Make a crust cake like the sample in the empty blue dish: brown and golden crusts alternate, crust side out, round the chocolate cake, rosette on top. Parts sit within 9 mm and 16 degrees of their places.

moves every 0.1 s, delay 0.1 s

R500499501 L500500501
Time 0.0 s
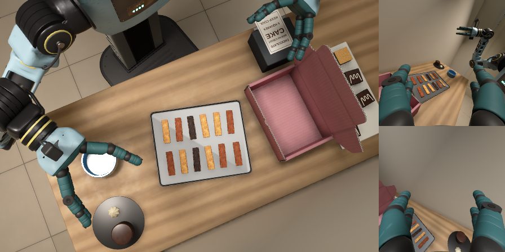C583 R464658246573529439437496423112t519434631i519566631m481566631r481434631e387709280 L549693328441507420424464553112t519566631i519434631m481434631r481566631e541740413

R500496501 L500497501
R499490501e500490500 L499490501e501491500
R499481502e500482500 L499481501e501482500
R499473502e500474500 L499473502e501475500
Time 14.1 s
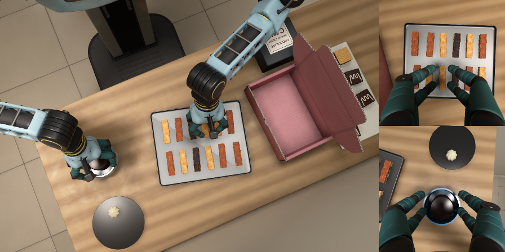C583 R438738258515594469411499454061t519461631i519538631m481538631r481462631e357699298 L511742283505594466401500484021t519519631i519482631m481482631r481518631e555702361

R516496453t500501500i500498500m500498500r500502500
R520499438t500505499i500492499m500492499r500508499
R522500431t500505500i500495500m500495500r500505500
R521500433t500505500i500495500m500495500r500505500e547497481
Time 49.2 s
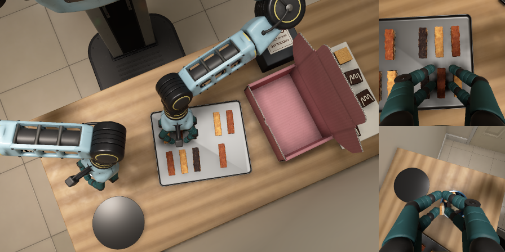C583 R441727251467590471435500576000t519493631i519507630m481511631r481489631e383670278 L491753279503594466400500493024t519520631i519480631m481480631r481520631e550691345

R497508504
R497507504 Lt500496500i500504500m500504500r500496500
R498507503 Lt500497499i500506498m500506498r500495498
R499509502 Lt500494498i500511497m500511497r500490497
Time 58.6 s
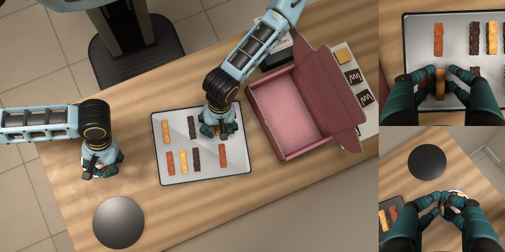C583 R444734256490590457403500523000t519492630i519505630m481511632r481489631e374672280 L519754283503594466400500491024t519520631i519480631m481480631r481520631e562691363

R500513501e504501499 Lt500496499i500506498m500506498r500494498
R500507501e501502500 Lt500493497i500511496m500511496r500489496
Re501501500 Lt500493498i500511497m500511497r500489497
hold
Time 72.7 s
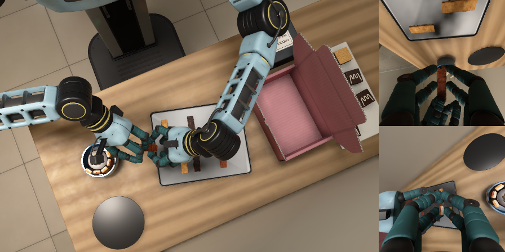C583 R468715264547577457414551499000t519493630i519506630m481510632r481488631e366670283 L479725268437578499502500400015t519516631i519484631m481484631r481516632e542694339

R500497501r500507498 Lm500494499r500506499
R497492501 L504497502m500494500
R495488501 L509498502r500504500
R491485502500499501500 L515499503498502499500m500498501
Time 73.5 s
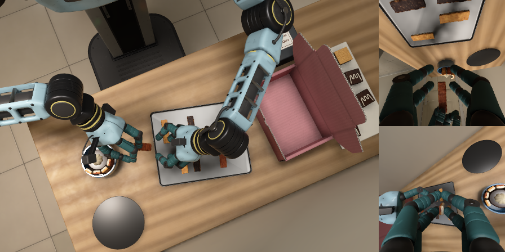C583 R465709265547578458413549494000t519493630i519506630m481510632r481488632e363668285 L484725268439580497497494400029t519523631i519477631m481477631r481523631e544694341

R482505504492476514500 L497511510475528479500
R482506504492475514500 L496512511476530477500m500501500
R481507504493475514500 L497512510477531476500
R481507504493475513500 L496512510479532475500
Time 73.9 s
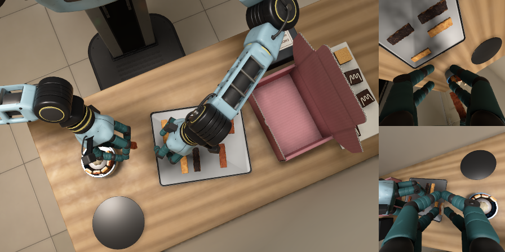C583 R459711266544582463412533467000t519493630i519506630m481510632r481488632e358666287 L484729271458590489463471412027t519522631i519478631m481477631r481522631e547692343

R482507504493474513500 L497513510481532474500
R482507504494474513500 L496513510483533473500
R482507504494473512500 L496513511486533472500
R482507504494473511500 L496512510488532472500
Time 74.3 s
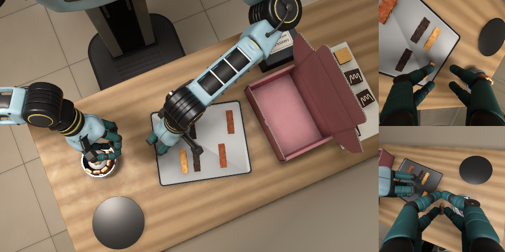C583 R452714267541586470422516439000t519493630i519506630m481510632r481488632e353665290 L484734274480595477424470442027t519522631i519478631m481478631r481522631e547690342

R483506504494475510500 L497512510490530472500
R487506504496480508500 L498510508493524478500
R491506503497486506500 L499509506496516485500
R496507502 L499509504499508492500
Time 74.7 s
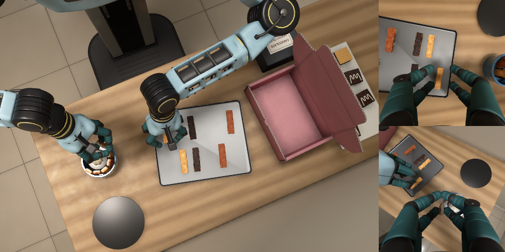C583 R446716268539589476443503418000t519493630i519506630m481510632r481488632e349665294 L483739277502595467403494477027t519522631i519478631m481478631r481522631e545687338

R499508501e501499499 L500509502
R500507501 L501507501500501499500
L501504501
hold
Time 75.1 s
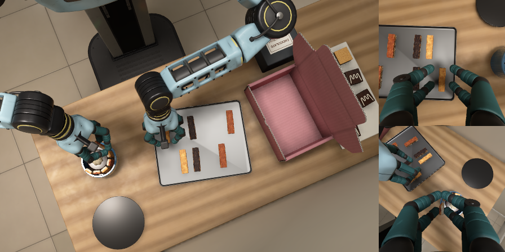C583 R445719268538590477448500414000t519493630i519506630m481510632r481488632e349665294 L483742277506594466401501484027t519522631i519478631m481478631r481522631e544687337

R501500502
hold
L500500501
hold
hold
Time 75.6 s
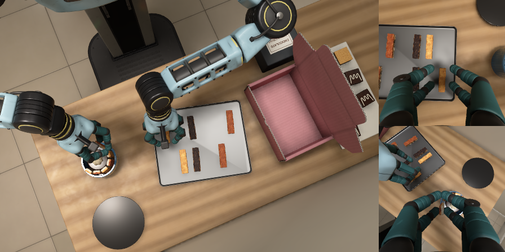C583 R445720269538590477448500414000t519493630i519506630m481510632r481488632e349665294 L483742277506594466401500485027t519522631i519478631m481478631r481522631e544688338

R500500501501500500500 L500502502
R501501501 L499506503500501500500
R501507501502500500500 L499514503500502501500
R501514501502500500500 L499521503500503501500
R500520501 L500526503
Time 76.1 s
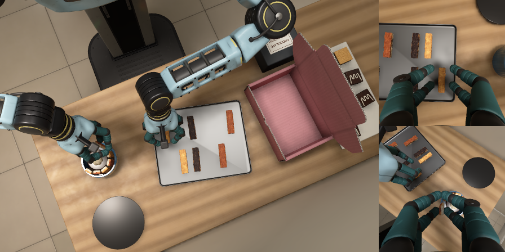C583 R445721268538590479448501414000t519493630i519506630m481510632r481488632e349665294 L482744278505594466401500486027t519522631i519478631m481478631r481522631e544688338

R500522501 L500526502
R499518500 L500521502
R498513499 L500513501
R498508498 L500506502
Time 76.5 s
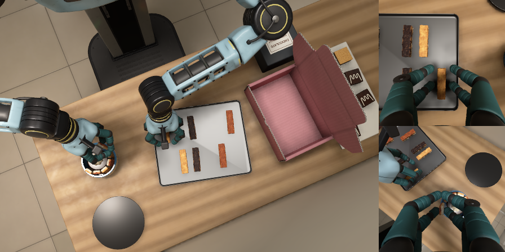C583 R445728268538590480448503414000t519493630i519506630m481510632r481488632e349668293 L482753278504594466401500487027t519522631i519478631m481478631r481522631e543692339

R499507498 Lt500495500i500505500m500505500r500496500
R499507499
R500509500 L500501501t500495500i500505500m500505500
R500512500 Lm500504500r500496501
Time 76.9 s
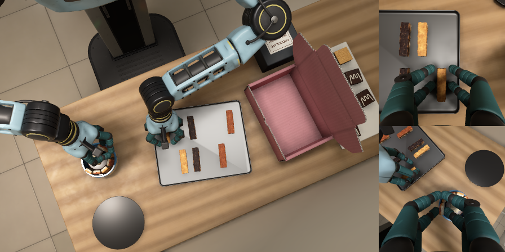C583 R444731267538590480448503414000t519493630i519506630m481510632r481488632e349669294 L482755278504594466401500487021t519519631i519481631m481480631r481520631e543693339

R500517501 Lt500496499i500505498m500505498r500496499
R500519501 Lt500493497i500510496m500511496r500491497
R500519502 Lt500500499i500501500m500502500r500499500
R501513502 L501498501t500502501i500498501r500499501
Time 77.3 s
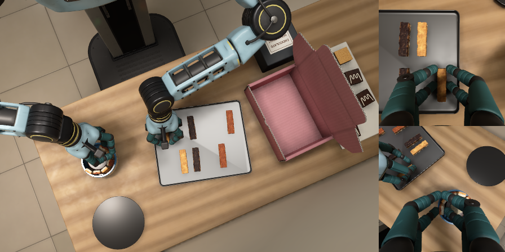C583 R444736267538590480448503414000t519493630i519506630m481510632r481488632e350670293 L482755278504594466401500488011t519514630i519486630m481484630r481516630e543693339

R501507501 L501493501
R501503501 L501482501m500501501
Ri500497499 L500471501500498501500
Rt500499500i500500499m500496498r500504498 L500469500500491507500
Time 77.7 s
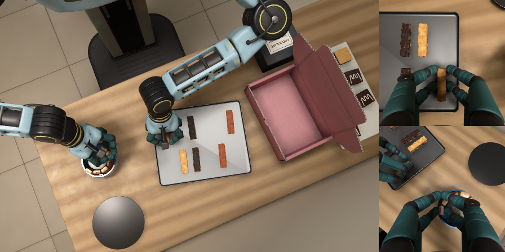C583 R444740267538590480448503414000t519493630i519506630m481510632r481488632e351672293 L482753278504594466401500487014t519516631i519485631m481483631r481517632e543692339

Rt500494501i500506501m500502499r500499499 L500472498501483514500
Rt500491501i500510501m500506499r500496499 L500478496502473521500
R500498501m500506500r500495500 L499481494503467526500m500502499r500498499
R500494501m500505500r500496500 L499483494505463528500
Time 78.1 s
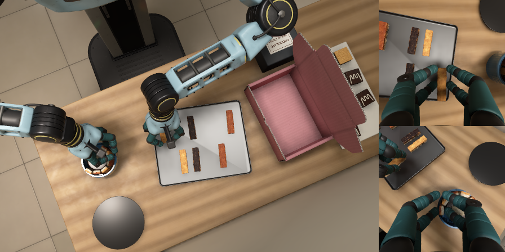C583 R444740267538590480448503414006t519488631i519510631m481512631r481487631e351672293 L482743277497594467405486470015t519516631i519485631m481483632r481517632e546690340

R500487501i500503500r500498500 L498484494507462529500
R500476502m500501500 L499484494510463529500m500502499r500498499
R501467501500501499500 L499484494511463529500r500497499
R506467500502504497500 L499483494513464528500
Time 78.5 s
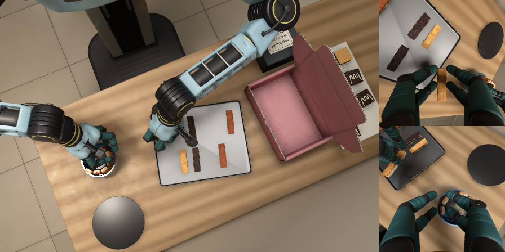C583 R444736267538590480448502414016t519483631i519516631m481517631r481483631e350671293 L481737275478593470437463431015t519516631i519485631m481484631r481516631e548694344

R512472498504510494500e504491496 L499483494515464528500
R525471496509521488500 L499484494518464527500m500503499
R537466493514531481500t500499500i500502500m500501500r500499500 L498484494519465527500
R545461491518537477500 L498484494521467526500
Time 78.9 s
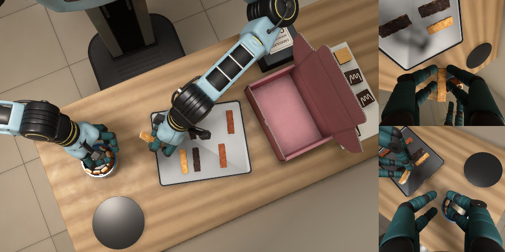C583 R448726266542588479439510421016t519483631i519516631m481517631r481483631e350668293 L480731272460588473487466407015t519516631i519485631m481484631r481516631e548697347

R546461491520537476500 L498485495521469525500
R538468493517530480500t500499500r500499500 L499488496517476520500
R526477496513521485500 L499492498512484514500r500497499
R514487499507512491500 L499495500506492507500m500503499
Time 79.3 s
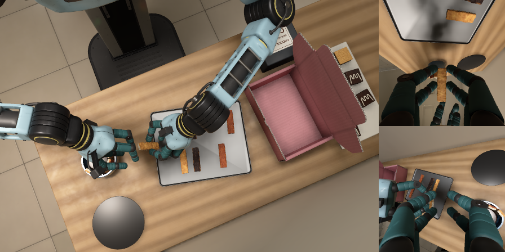C583 R463713262555580477420543458019t519482631i519518631m481518631r481482631e357667288 L479726270444580477530493405015t519516631i519485631m481484631r481516631e547700348

hold
L500499501
R500500501
hold
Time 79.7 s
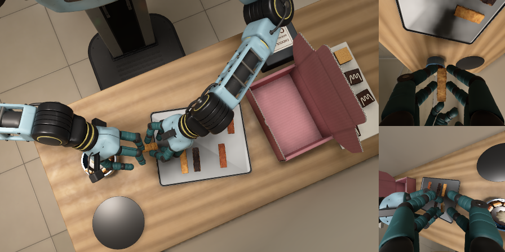C583 R467709262559577476420552469020t519482631i519518631m481518631r481482631e359668287 L478725270441577477536500407015t519516631i519485631m481484631r481516631e546701348

hold
Lm500504499
R500501502 Lr500496499
R501504503
R504509504
R507514505
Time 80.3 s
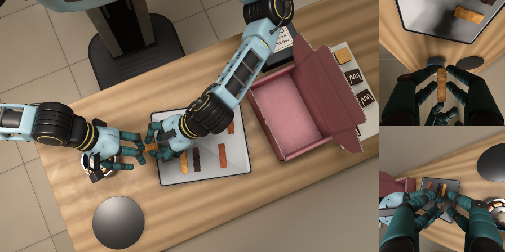C583 R467710262559577476420552469020t519482631i519518631m481518631r481482631e359668287 L479725270441577477536500407015t519516631i519485631m481484631r481516631e546701348

R508514505t500505500i500495500m500495500r500505500
R506510504
Rt500505500i500495500m500495500r500505500
Rt500505500i500495500m500495500r500505500
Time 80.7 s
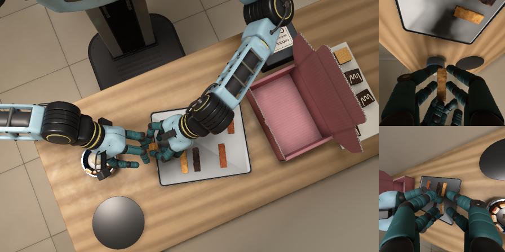C583 R469715263559577476420551469014t519485631i519515631m481515631r481485631e361670286 L479725270441578477536500407015t519516631i519485631m481484631r481516631e546701348

Rt500505500i500495500m500495500r500505500
Rt500505500i500495500m500495500r500505500
Rt500505500i500495500m500500499r500500499
Rt500505500i500495500m500500499r500500499
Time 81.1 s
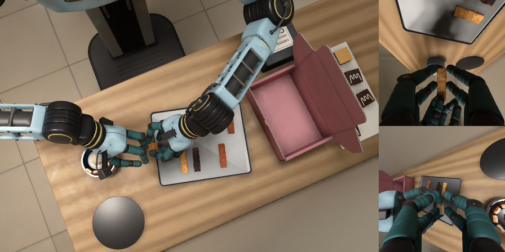C583 R469715263559577476420551469003t519491631i519510631m481512632r481488632e361670286 L479725270441578477536500407015t519516631i519485631m481484631r481516631e546701348

Rt500501499i500498499m500495498r500505498
Rt500503498i500494497m500489497r500510497
Rt500502498i500495497m500491497r500509497
Rt500505498i500492496m500488496r500512496
Rt500502499i500497498m500493497r500507497 L500499501t500507500i500492500m500496499r500504499
R500498501r500507498 L500498501m500495499r500505499
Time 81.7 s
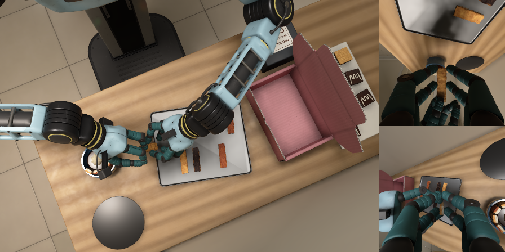C583 R470715263559577476420551469000t519494630i519506630m481511631r481489631e361670286 L479725270441577477536500407015t519516631i519485631m481484631r481516631e546701348

R499495501 L502497502m500494499r500506499
R496490500i500497499e497494501 L507497504m500495500r500505500
R493486499499499501500e494490502 L513499506499501499500
R491484498499498501500m500493498 L518501509498503498500
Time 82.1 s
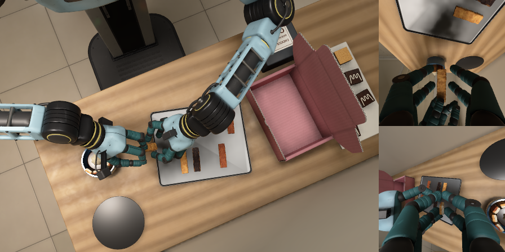C583 R469714263559577476420551469000t519494630i519507630m481511631r481489632e361669286 L479724270441578477536500407029t519523631i519477631m481479630r481521630e547700349

R487488500497492503500 L523503510493509493500
R483495503493484506500 L528506511486518486500
R479501507490477510500 L533509512480527478500t500497499i500503499m500502500r500498500
R477504509487472511500m500493497 L536511513477534473500t500494498i500508498m500508498r500492498
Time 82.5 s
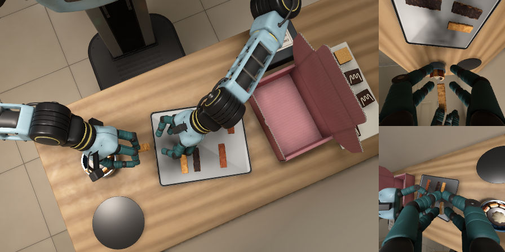C583 R465710263558578478421547461000t519494630i519507630m481511632r481489632e357666288 L487726273445580476527490404030t519523631i519477631m481477631r481523631e551699353

R476506510487469511500 L538512513478538471500t500498500i500502500m500502500r500498500
R476506509487468511500 L539512513479540470500t500502501i500499501m500499501r500501501
R475507509488467510500 L539513513481541469500t500503501
R475506509488466509500 L539513513483542469500
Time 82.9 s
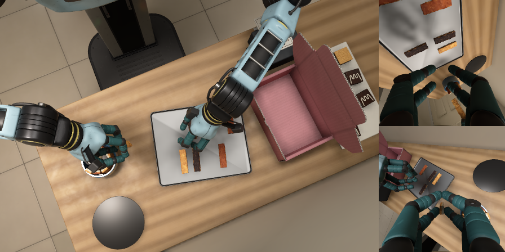C583 R456712266554583485436529429000t519494630i519507630m481511632r481489632e352666291 L500730276462588473477462410023t519520631i519480630m481481630r481519630e557695358

R475507510489466508500 L538512513486543468500
R476506510489466508500 L538512513489543468500
R476507509489466507500 L538512513491543468500
R476506509490466506500 L538512513493543468500
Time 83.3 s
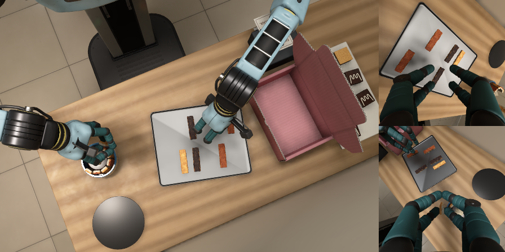C583 R448714269549587495468512406000t519494630i519507630m481511632r481489632e347666295 L514735280482593469424467444027t519522631i519479631m481478631r481522631e563691364

R479506508492470505500 L532512512496537472500
R485506506494478503500 L523510509498527479500
R491507504497486502500 L514509505499516487500
R496509502 L507509503
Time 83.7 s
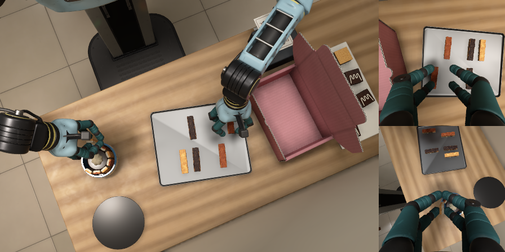C583 R440716272544590502503501400000t519494630i519507630m481511632r481489632e344666298 L527739284500594467401495486027t519522631i519478631m481478631r481522631e566687368

R498508501 L502508502
R500506501 L500506501
L500503501500500500500
hold
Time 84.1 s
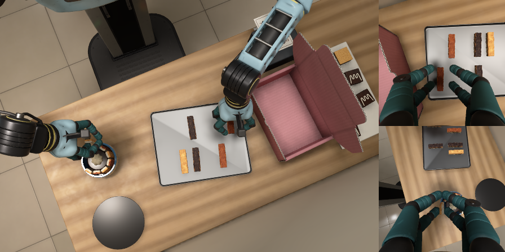C583 R439719272543590504509500400000t519494630i519507630m481511632r481489632e344667298 L528742284503594466400500493027t519522631i519478631m481478631r481522631e566687369

hold
hold
L500502501
R499501501500500501500 L501506502
R499507501500500502500 L502514502500501500500
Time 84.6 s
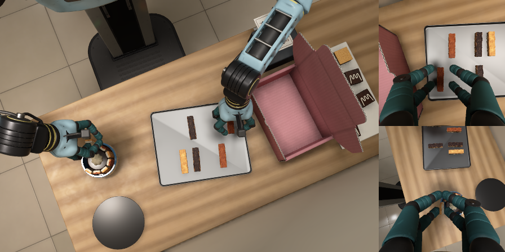C583 R439720272543590504509500400000t519494630i519507630m481511632r481489632e344667298 L528743284502594466400500493027t519522631i519478631m481478631r481522631e566688369

R499515501500501502500 L503520503
R500521501e505502496 L502525502
R500523501 L501525502
R500518499500500500500 L500521502
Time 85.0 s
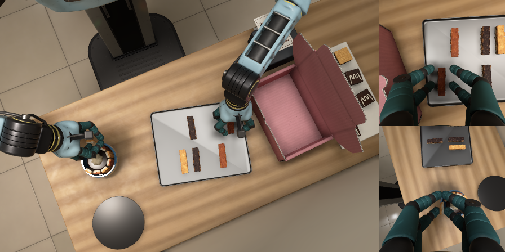C583 R439725272541591504508501400000t519494630i519507630m481511632r481489632e345668297 L529750285502594466400500494027t519522631i519478631m481478631r481522631e565689370

R500512498 L500514501499500500500
R500508497
R500507498 Lt500495500i500505500m500505500r500495500
R500508498
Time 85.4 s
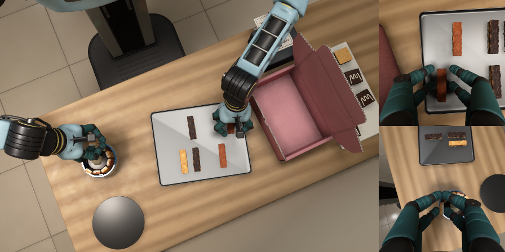C583 R439730271541591504508501400000t519494630i519507630m481511632r481489632e346669297 L529755285502594466400500494027t519522631i519478631m481478631r481522631e564691370

R500509499 Lt500495500i500505500m500505500r500495500
R500513500 Lt500497499i500505499m500505499r500495499
R500517501 Lt500494498i500510497m500510497r500490497
R500519502 Lt500499500i500501500m500501500r500499500
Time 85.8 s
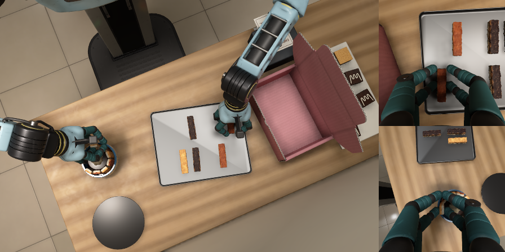C583 R439734270541591504508501400000t519494630i519507630m481511632r481489632e346670296 L529755285502594466400500494015t519516631i519484631m481483631r481516631e564691370

R500518502 Lt500501501m500501500
R500513502 L500497501
R500508501 L500494501
L499482501
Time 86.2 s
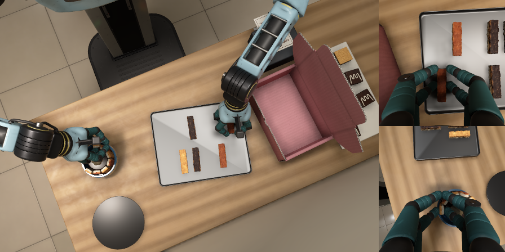C583 R439740271541591504508501400000t519494630i519507630m481511632r481489632e347671296 L529754285502594466400500494014t519516631i519485631m481483631r481517631e565691370

Rt500501499 L498472501500498502500
Rt500499500i500500499m500496498r500504498 L490469501499490507500i500499500r500498500
Rt500494501i500505500m500502499r500499499 L481473501499481512500
Rt500491501i500509501m500505500r500495500 L470480500499471519500m500502500r500498499
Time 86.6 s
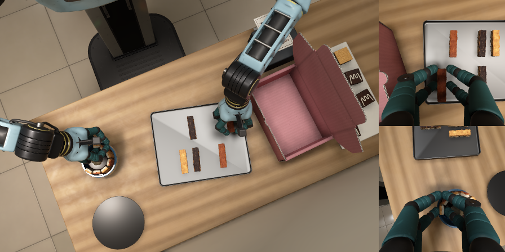C583 R439740271541591504508501400000t519493630i519507630m481511632r481489632e347672296 L528746285500594465401495487015t519516631i519485631m481483631r481517632e566689370

R499499501t500491501i500509501m500506500r500495500 L464483500500464523500
R499494501r500495500 L461485500501460526500r500498499
R499487501m500502500r500498499 L459485501502459527500m500502499
R500476501 L459486501504460528500
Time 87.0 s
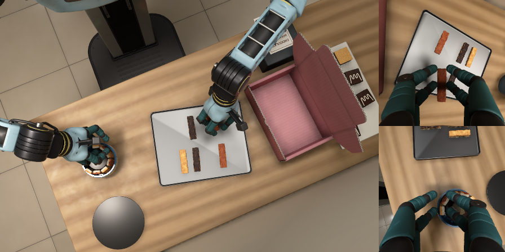C583 R439739271541591504508501400016t519484631i519516631m481517631r481484632e347672296 L515740285489593464420470448015t519516631i519484631m481483632r481516631e564692369

R501467502 L459486501505460528500m500503499r500498499
R504468502502504499500 L459486500507460528500
R509474503505511498500 L459486500508460529500
R519477503510522495500 L459485500509461529500r500497499
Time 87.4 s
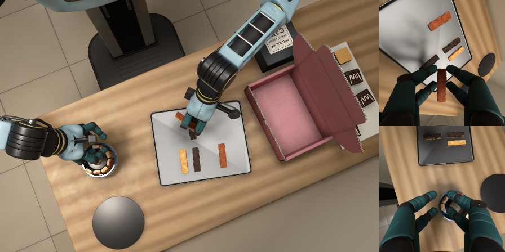C583 R440729271542591504506502400017t519483632i519517631m481517631r481484631e346669297 L500735285477589462467456417015t519516631i519484631m481484631r481516631e560697366

R529474504514533492500t500499500i500501500m500501500r500498501 L460485501510462529500
R535471506518540490500e510495491 L460486501512462529500
R537469507521543489500e512494490 L460486501513463529500m500503499
R538469507524542488500r500499500e514495489 L460486501515464529500
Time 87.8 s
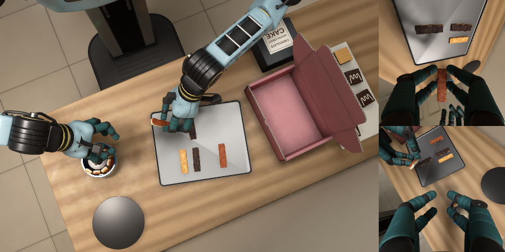C583 R450720272551586501468520407019t519482632i519517631m481517631r481482631e348668294 L486730285464584460523466409015t519516631i519484631m481484631r481516631e554704363

R536471506524539488500e512498490 L462487501515467528500
R528477505520530490500e510498492 L470489501512474522500
R519484504514521493500 L479492501508482515500
R510491503507511496500 L489496501504491508500r500496500
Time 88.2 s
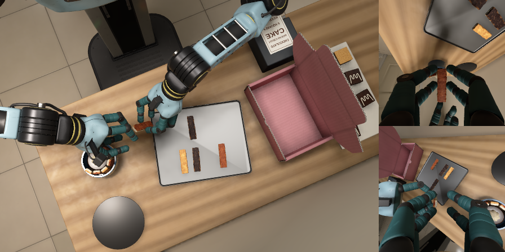C583 R462711273562579498438547437019t519482632i519518631m481518631r481482631e353667291 L473725285454579459562495421015t519516631i519484631m481484631r481516631e547710361

L496498501502496504500
hold
hold
hold
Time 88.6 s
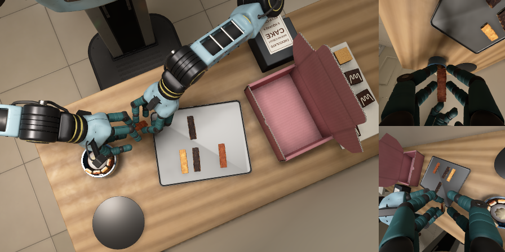C583 R463709273564577497435551443019t519482632i519518631m481518631r481482631e353666290 L471725285453578459566500425015t519516631i519484631m481484631r481516632e545712360

hold
R501503503 Lr500496498
R503506504
R505511506
R507514507t500506500i500495500m500494500r500505500 Lm500504498
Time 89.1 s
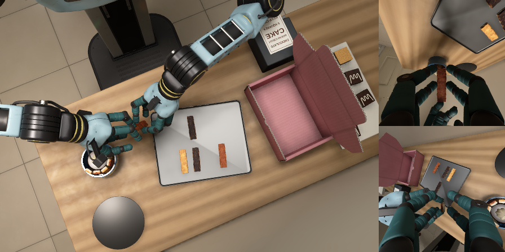C583 R464710274564577497435551443019t519482632i519518631m481518631r481482631e354667290 L472725285453578459566500425015t519516631i519484631m481484631r481516631e545712360

R506512506
R504507504t500506500i500495500m500494500r500505500
R501503503t500506500i500495500m500494500r500505500
Rt500506500i500495500m500494500r500505500 Lm500504499
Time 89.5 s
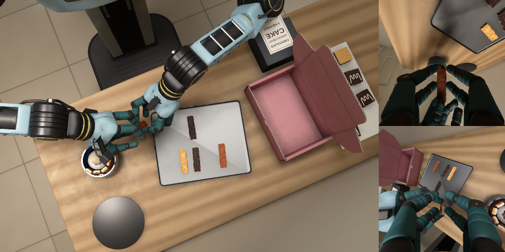C583 R466714275564577497435551443010t519488632i519514631m481513632r481486631e355668289 L472725285453578459566500425015t519516631i519484631m481484631r481516631e545712360

Rt500506500i500495500m500499500r500505500
Rt500505499i500495500m500499499r500500499
Ri500495500r500500499
Rt500503498i500496498m500491497r500507497
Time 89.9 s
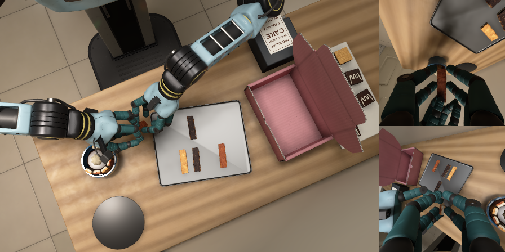C583 R466715276564577497435551443000t519494632i519509631m481512632r481488632e355668289 L472725285453578458566500425015t519516631i519484631m481484631r481516631e545712360

Rt500504498i500496497m500491497
R500499501i500496497
Rt500503499
hold
